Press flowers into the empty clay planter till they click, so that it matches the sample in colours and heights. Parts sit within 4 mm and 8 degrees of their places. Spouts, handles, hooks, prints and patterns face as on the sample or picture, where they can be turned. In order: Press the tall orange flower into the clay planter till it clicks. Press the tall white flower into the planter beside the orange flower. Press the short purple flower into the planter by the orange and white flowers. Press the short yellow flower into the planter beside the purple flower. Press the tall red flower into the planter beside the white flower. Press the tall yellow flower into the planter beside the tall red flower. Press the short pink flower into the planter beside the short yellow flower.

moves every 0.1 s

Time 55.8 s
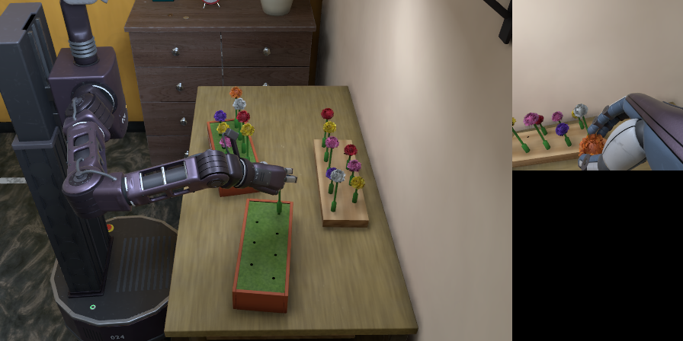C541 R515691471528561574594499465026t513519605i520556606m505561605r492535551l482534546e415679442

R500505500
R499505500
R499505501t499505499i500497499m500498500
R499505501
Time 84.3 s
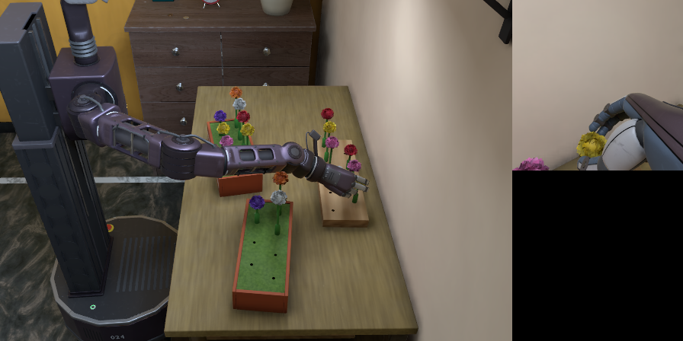C541 R566716490563565543566484427030t513517604i520559605m505561606r492534555l482533550e459680472

Ri500496500
Ri500495500
Rt500502500i500499500m500499500
R499498501t500506500m500497500r500500499l500500499
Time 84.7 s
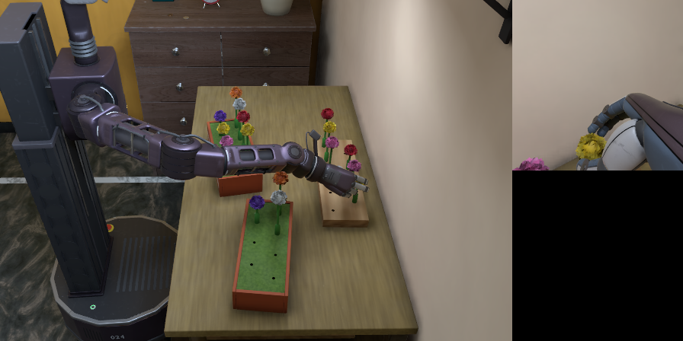C541 R566716490563565543566484427032t513515604i520557605m505562605r492534555l482533550e459680472

R499495501t500507500r500500498l500500498
R499490501i500498499m500497499
R499484501i500496499m500497499r500500498l500500498
R498480501m500496499r500500498
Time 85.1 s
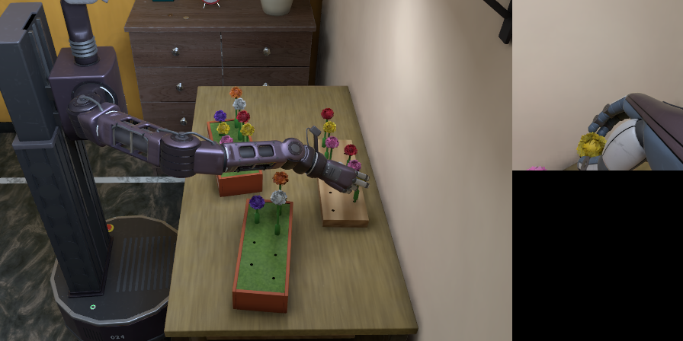C541 R566712490563565543566484427029t513517605i520557605m505560605r492534553l482533548e458679472

R498476501l500501498
R499476501t501505499m500498500r500501498
R499483501
hold
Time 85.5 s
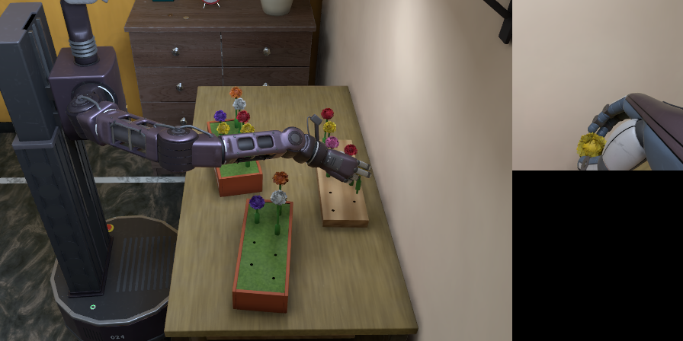C541 R566704490563565543566484427028t513517604i520557605m505560605r492534551l482534546e458674472

hold
hold
R499487501
R498474500
R493458498500501500500
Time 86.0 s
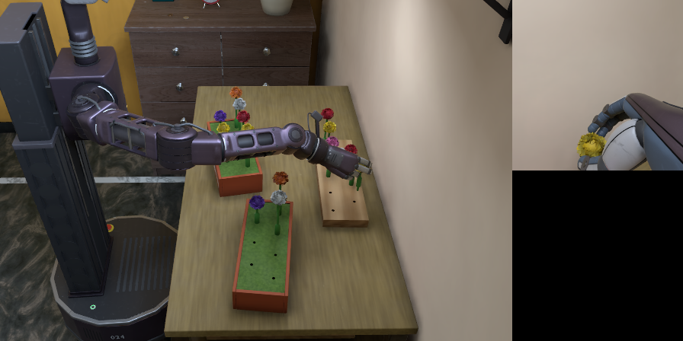C541 R566700490563565543566484427028t513518604i520557605m505560605r492535551l482534546e457672471

R486450493
R475449486e478476481
R466455480500501500500e470479474
R458462475
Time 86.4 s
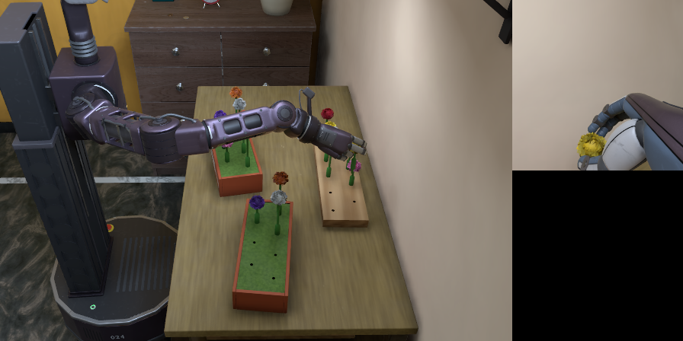C541 R558681485564565542565484426028t513518604i520557605m505560605r492535551l482534546e449663465

R455467473499501501500
R453472471499501501500
R452474471499501501500
R451477470499502501500
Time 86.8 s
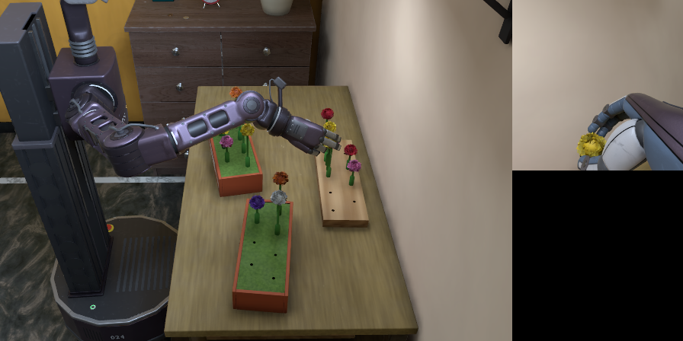C541 R540670473564566540564484425028t513518604i520557605m505560605r492535551l482534546e434662453

R450480470
R449485468
R449490468500501501500
R449498467499502501500
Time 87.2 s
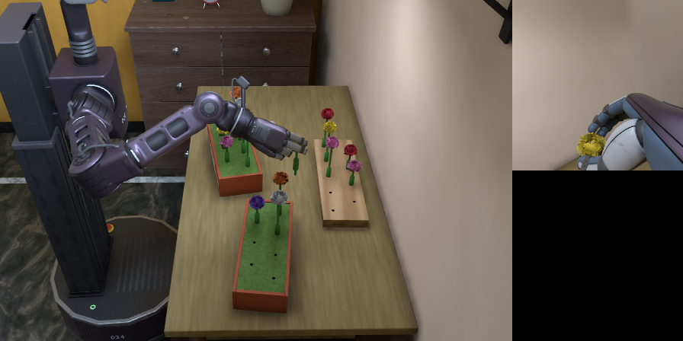C541 R520663461564566538563484424028t513518604i520557605m505560605r492535551l482534546e418669444

R451508469
R458525473499501501500
R467540479499501501500
R480552487499502501500e471539498
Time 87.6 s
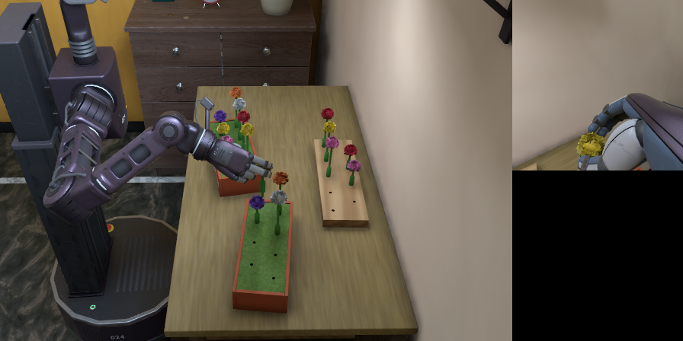C541 R503672450565567536561483423028t513518604i520557605m505560605r492535551l482534546e404684439

R489557493
R495554499
R497548499
R498536500
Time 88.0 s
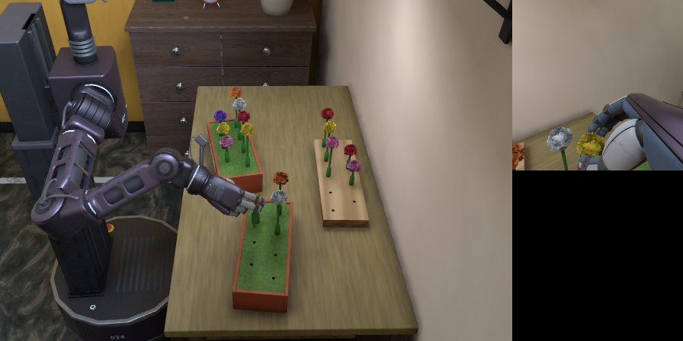C541 R499693447565568535560483422028t513518604i520557605m505560605r492535551l482534546e395695440

R499526500
R500516501
R500509501
R500505501
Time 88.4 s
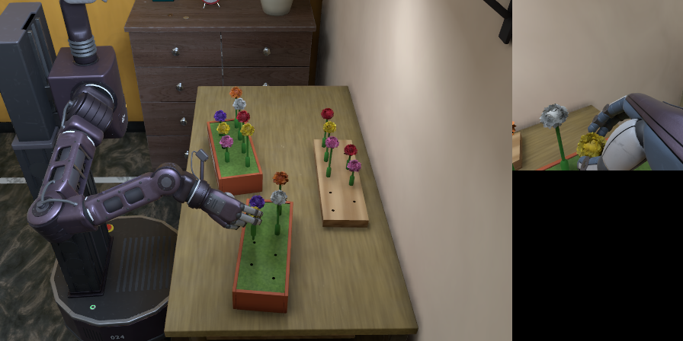C541 R499701447565568535560483422029t513517604i520557605m505560605r492535551l482534546e393697440

hold
hold
R500500501500501500500
hold
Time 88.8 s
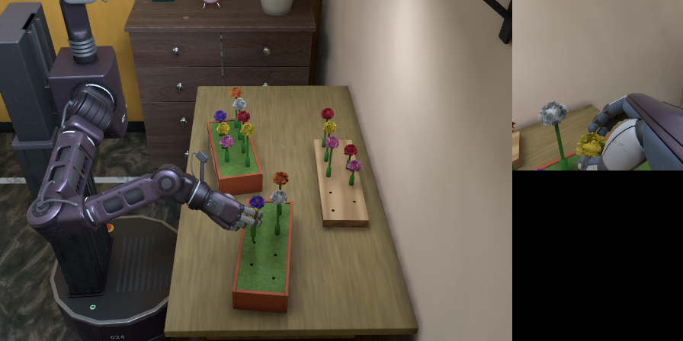C541 R499702447565568535560483422029t513517604i520557605m505560605r492535551l482534546e392697440

hold
hold
R501500501
R502502500
R502504500
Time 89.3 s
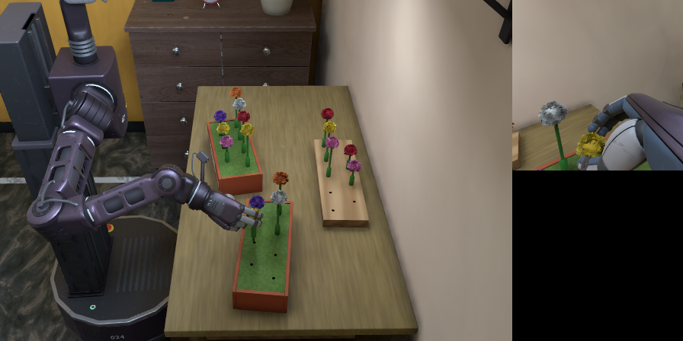C541 R499702447565568535560483421029t513517604i520557605m505560605r492535551l482534546e393697440

R501505501
R500504501
hold
R500500501
